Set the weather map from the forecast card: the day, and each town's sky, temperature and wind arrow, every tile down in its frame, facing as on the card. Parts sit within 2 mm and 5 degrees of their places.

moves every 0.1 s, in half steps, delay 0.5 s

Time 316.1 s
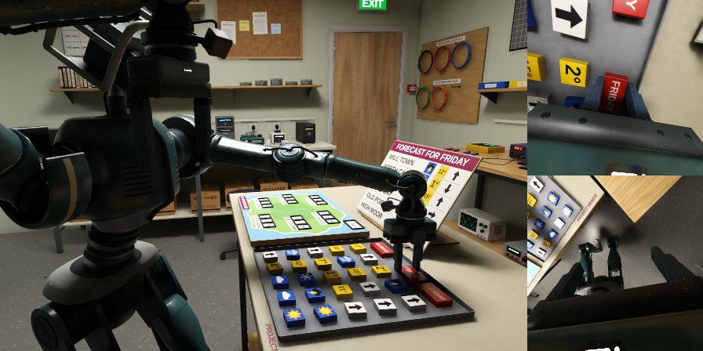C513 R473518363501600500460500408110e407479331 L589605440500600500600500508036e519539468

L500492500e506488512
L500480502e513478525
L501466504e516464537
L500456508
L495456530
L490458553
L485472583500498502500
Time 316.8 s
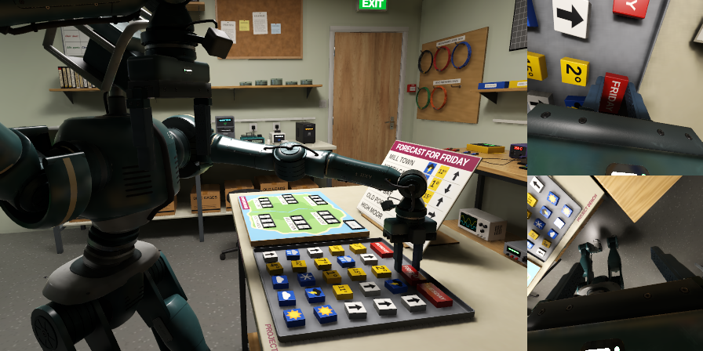C513 R473518363501600500460500408110e407479331 L589604440500600500600500508035e520538468

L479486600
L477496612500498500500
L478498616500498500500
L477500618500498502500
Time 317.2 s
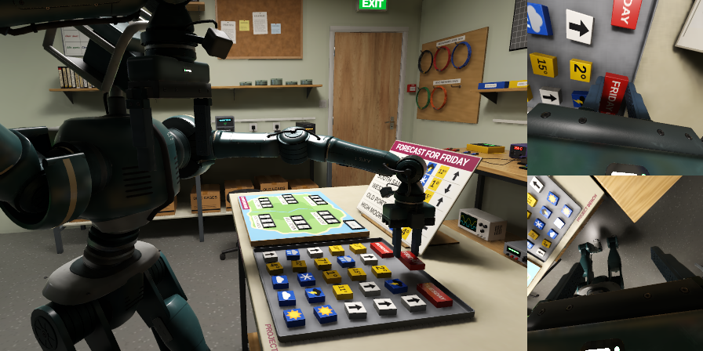C513 R473518363501600500460500408110e407480332 L588595444501600500600499508035e523529479

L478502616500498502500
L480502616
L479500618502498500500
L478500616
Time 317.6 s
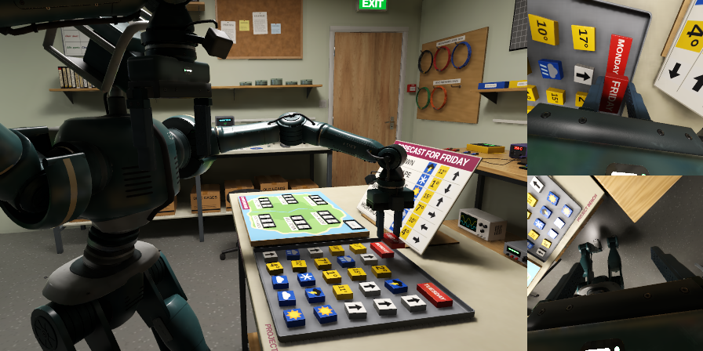C513 R473518363501600500460500408110e407480332 L585592463501600500600499510035e524520505

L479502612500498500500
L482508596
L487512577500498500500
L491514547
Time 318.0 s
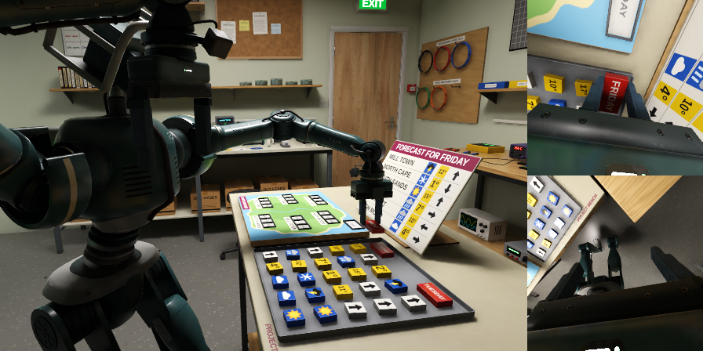C513 R473518363501600500460500408110e407480332 L580592492500600499599500511035e518519526

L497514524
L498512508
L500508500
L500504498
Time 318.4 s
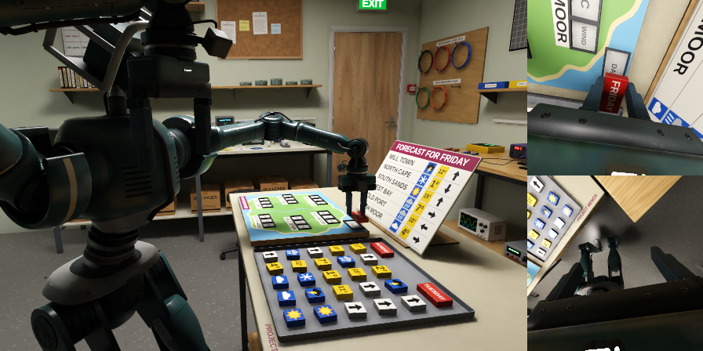C513 R473518364501600500460500408110e407480332 L576593514500600499599500513035e509521542

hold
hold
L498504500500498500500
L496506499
